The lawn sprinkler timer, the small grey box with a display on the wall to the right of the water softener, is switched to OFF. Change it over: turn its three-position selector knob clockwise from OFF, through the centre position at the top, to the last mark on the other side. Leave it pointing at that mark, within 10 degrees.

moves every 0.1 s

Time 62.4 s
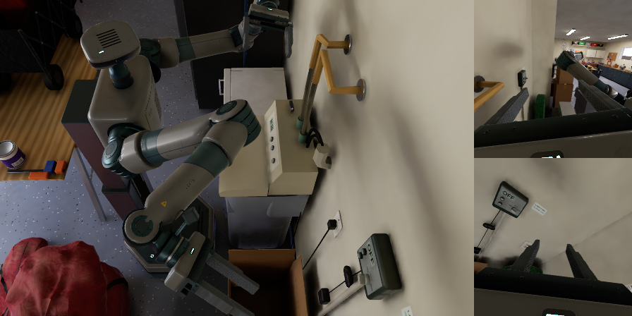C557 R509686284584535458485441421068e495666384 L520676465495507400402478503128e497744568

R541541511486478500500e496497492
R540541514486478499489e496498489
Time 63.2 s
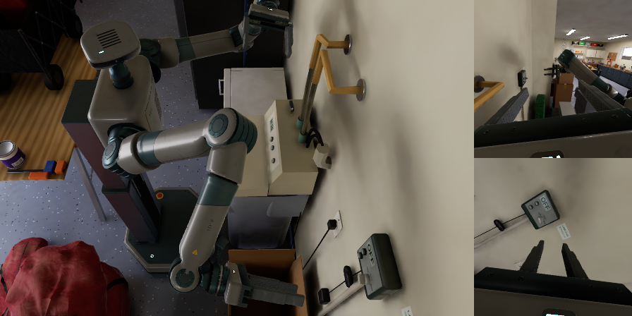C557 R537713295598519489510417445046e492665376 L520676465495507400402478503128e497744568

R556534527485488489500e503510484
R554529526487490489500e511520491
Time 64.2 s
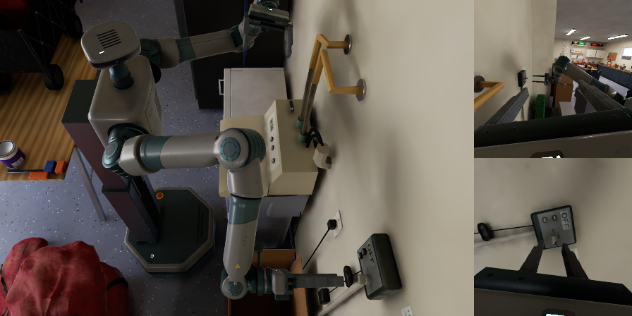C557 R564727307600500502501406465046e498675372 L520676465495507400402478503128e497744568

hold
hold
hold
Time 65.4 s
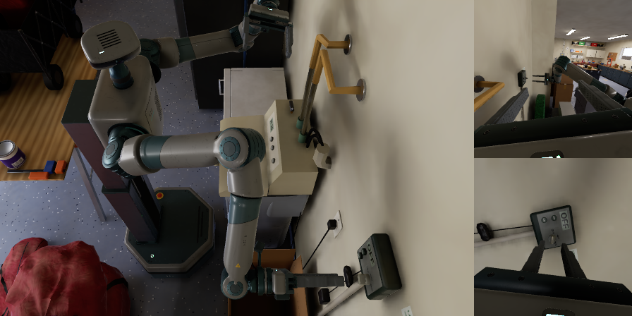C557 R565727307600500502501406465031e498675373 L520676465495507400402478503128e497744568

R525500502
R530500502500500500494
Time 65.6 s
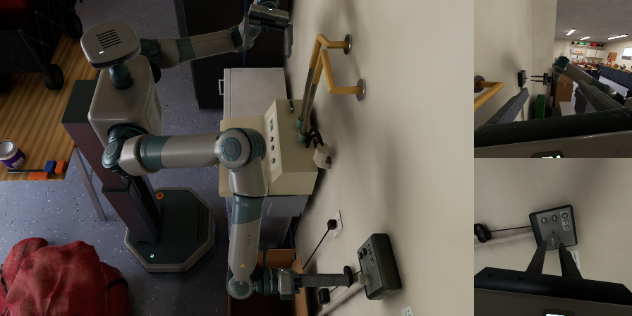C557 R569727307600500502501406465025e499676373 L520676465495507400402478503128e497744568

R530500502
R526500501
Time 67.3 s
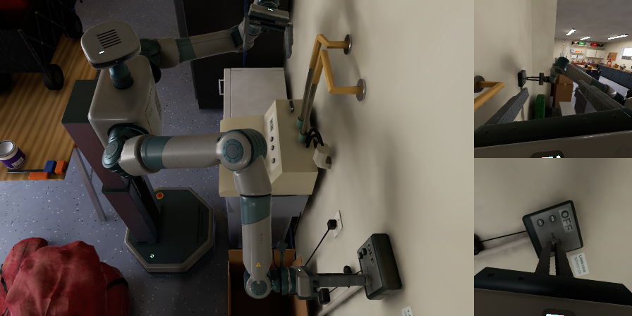C557 R579727307600500502501413451011e499676373 L520676464495507400402478503128e498744568

R499498501558500500500
R499498501564500500500e468471463
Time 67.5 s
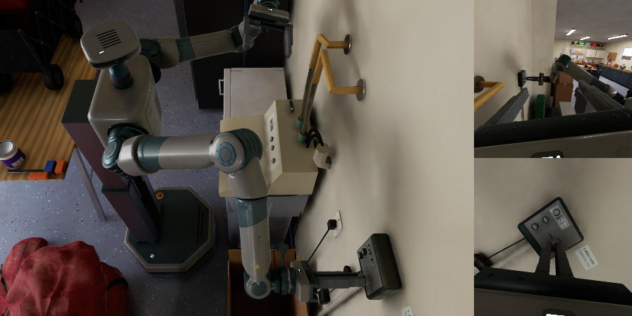C557 R579727307600500502502430428011e495672368 L520676465495507400402478503128e498744568

R499498500568500500500
R499498500569500500500
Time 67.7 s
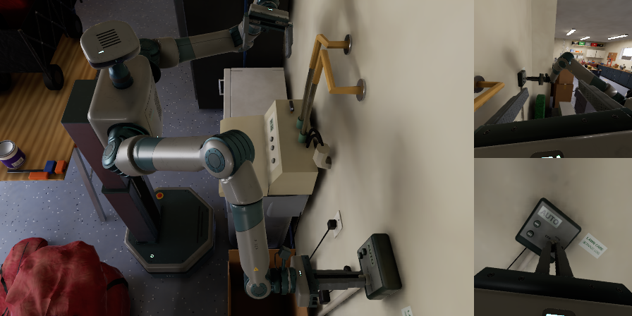C557 R579727307600500502502460408011e490667362 L520676465495507400402478503128e497744568

R499498500570500500500
R499498501570500500500
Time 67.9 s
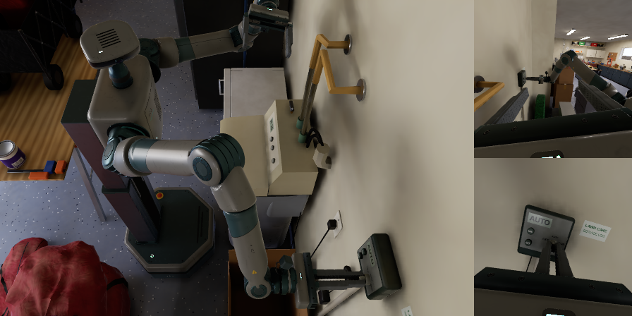C557 R579727307600500502502496400011e484664355 L519676465495507400402478503128e497744568

R499498501569500500500e476493472
R499498501567500500500e488498486
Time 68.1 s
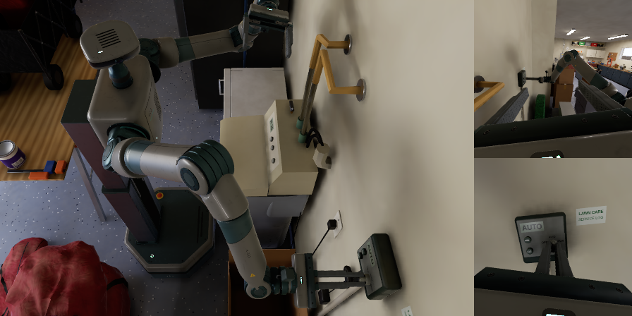C557 R579727307600500502502533406011e478662350 L520676464495507400402478503128e497744568

R499498501562500500500e501502500
R499498501556500500500e509504507
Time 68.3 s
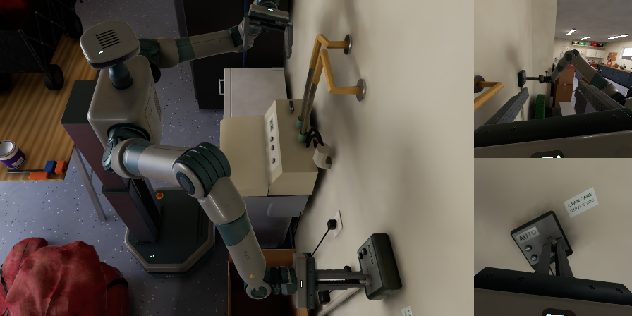C557 R579727307600500502502564423011e477661349 L520676464495507400402478503128e497744568

R499498501546501500500e512505511 L498499502
R499498501536501500500e513506512
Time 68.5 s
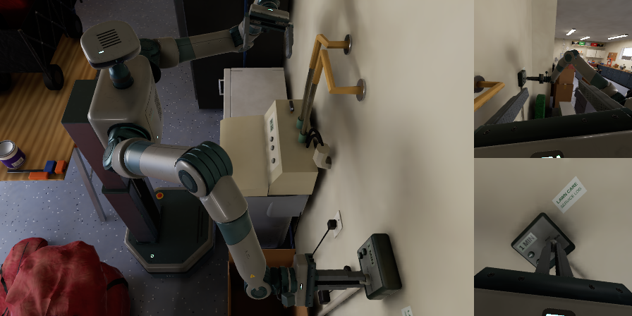C557 R579727307600500502501582443011e479662350 L520676464495507400402478503128e497744568

R499498501525501500500e512506511
R499498501516501500500e511506510
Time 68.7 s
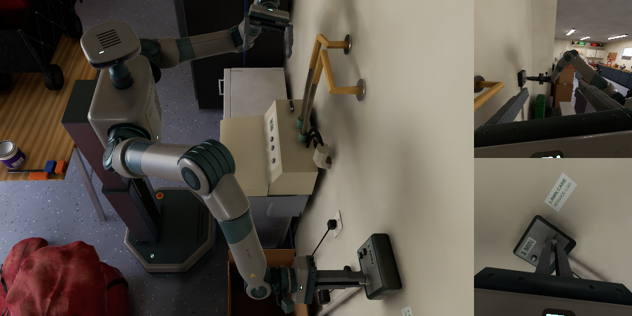C557 R579727307600500502501590457011e480662351 L520676464495507400402478503128e497744568

hold
hold
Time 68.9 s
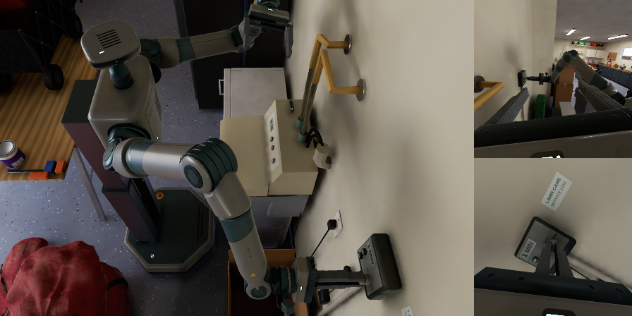C557 R579727307600500502501593463011e481662353 L520676464495507400402478503128e497744568

hold
hold
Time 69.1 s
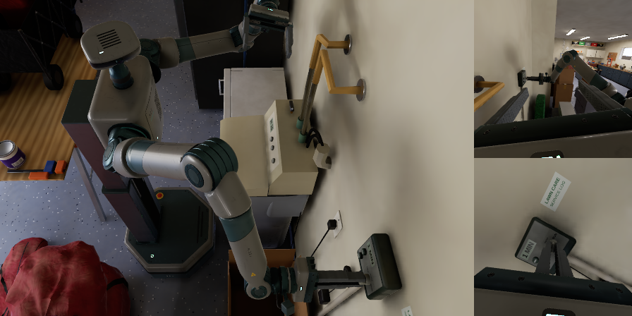C557 R579727307600500502501593464011e481663353 L520676464495507400402478503128e497744568

hold
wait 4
R499498501500501500534e505503504
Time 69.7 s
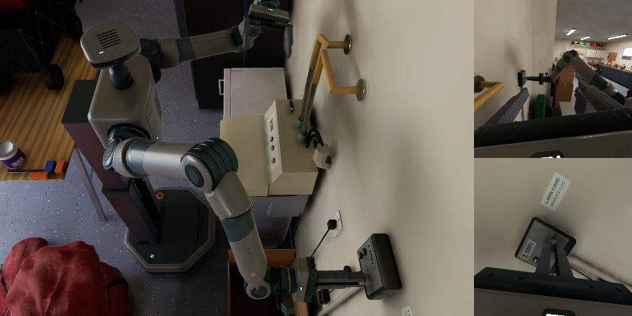C557 R579727307600500502501593464011e481663353 L520676464495507400402478503128e497744568

Re508504507
hold
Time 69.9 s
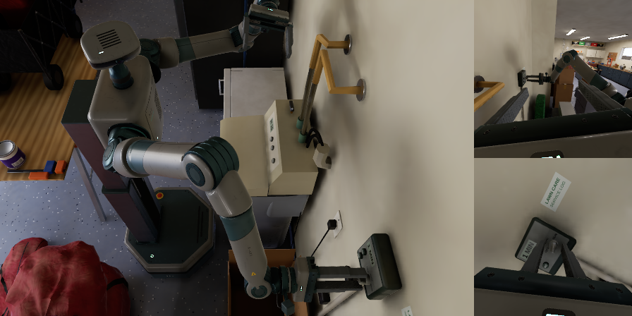C557 R579727307600500502501593464045e482663354 L520676464495507400402478503128e497744568

Re508504507
hold
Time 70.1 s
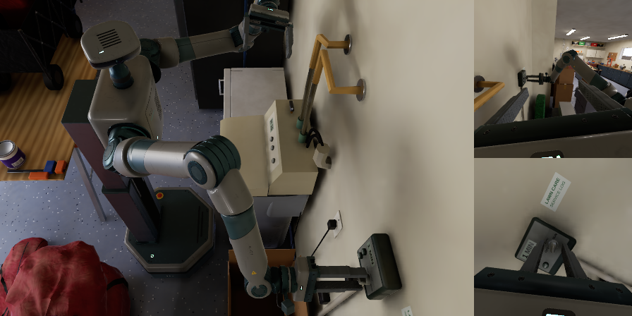C557 R579727307600500502500593464045e483663355 L520676465495507400402478503128e497744568

R497499501e509506507
R495499501e509505508
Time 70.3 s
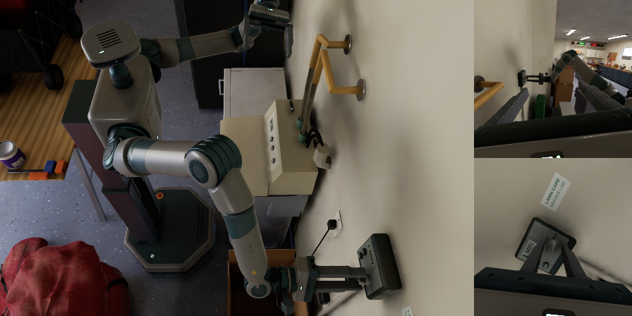C557 R579727307600500502500593464045e483663355 L520676464495507400402478503128e497744568

R491499501
R483498501
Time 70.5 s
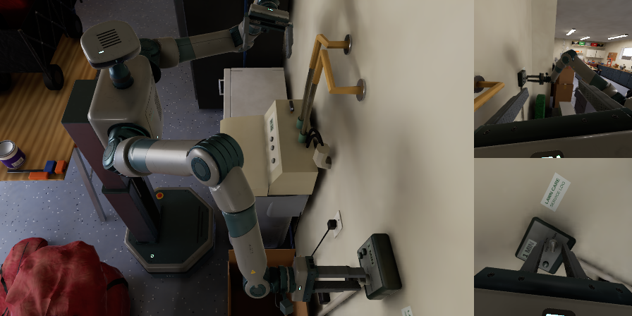C557 R578727307600500502500593464045e484663357 L520676464495507400402478503128e497744568

R470498501
R456498501
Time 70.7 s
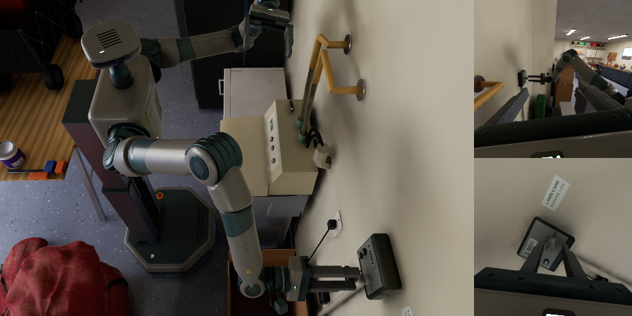C557 R574727307600500501500593464045e483662357 L520677465495507400402478503128e497744568

R444499500
R440498500
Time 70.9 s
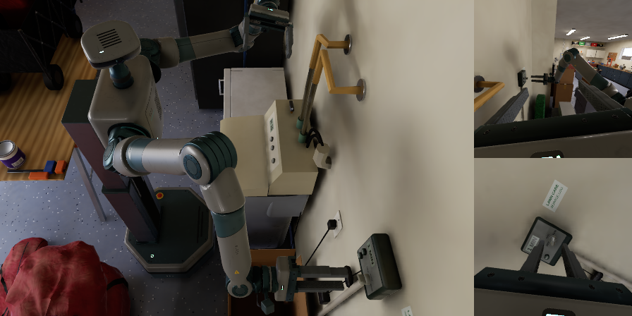C557 R565727307600500501500593464045e480660355 L520676465495507400402478503128e497744568

R443499500
R453499501
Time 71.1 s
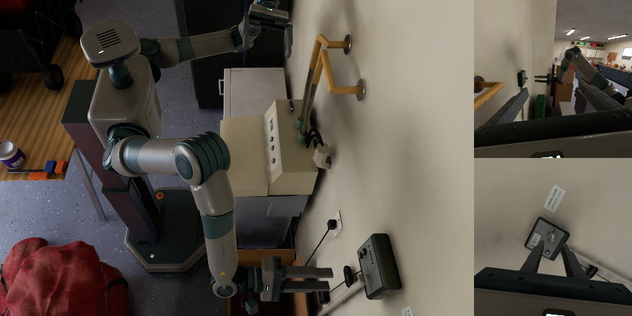C557 R556727307600500501500593464045e477657354 L519676464495507400402478503128e497744568

R466499501
R478499501
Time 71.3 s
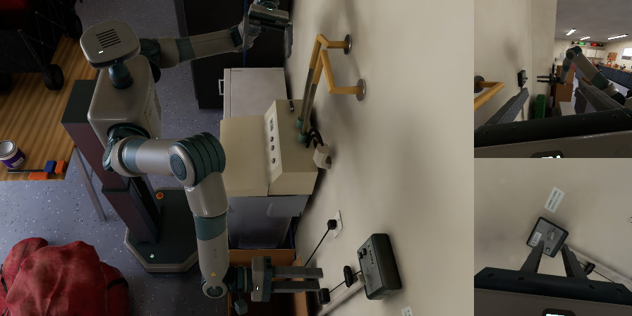C557 R551727307600500501500593464045e475656352 L520676464495507400402478503128e497744568

hold
hold
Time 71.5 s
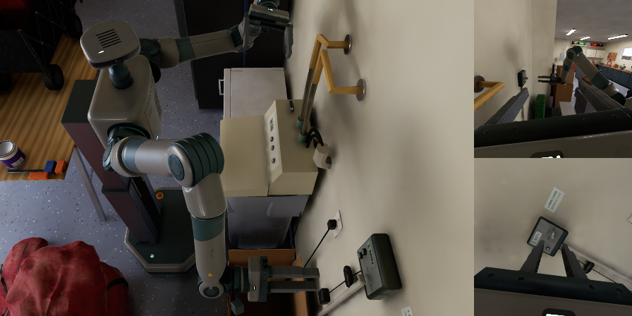C557 R550727307600500501500593464045e474656352 L520676464495507400402478503128e497744568

hold
hold
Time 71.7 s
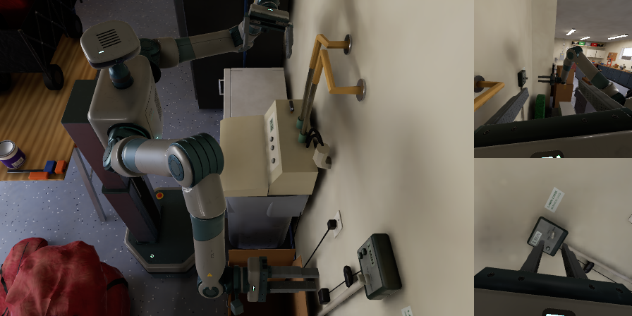C557 R549727307600500501500593464045e474656351 L520676464495507400402478503128e497744568

hold
hold
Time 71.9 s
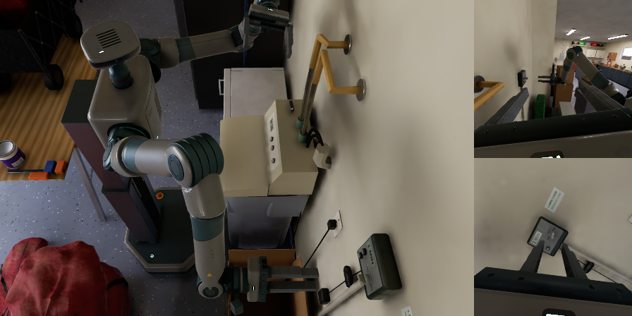C557 R549727307600500501500593464045e474656351 L520676464495507400402478503128e497744568

hold
hold
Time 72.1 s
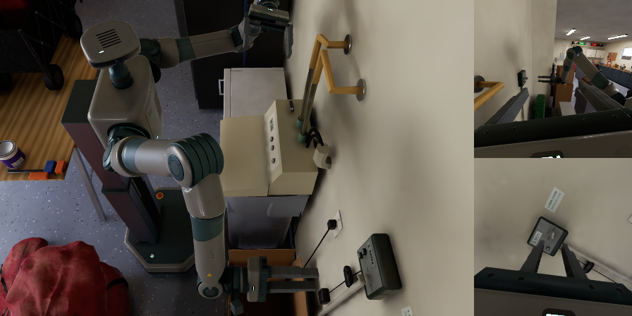C557 R549727307600500502500593464045e474656351 L520676464495507400402478503128e497744568

R498499501
hold
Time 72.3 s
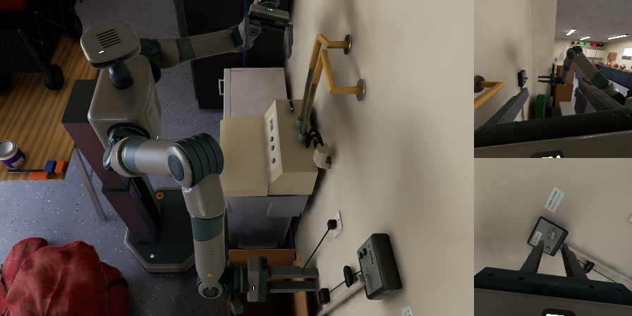C557 R549727307600500502500593464045e474656351 L520676464495507400402478503128e497744568

hold
hold
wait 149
done
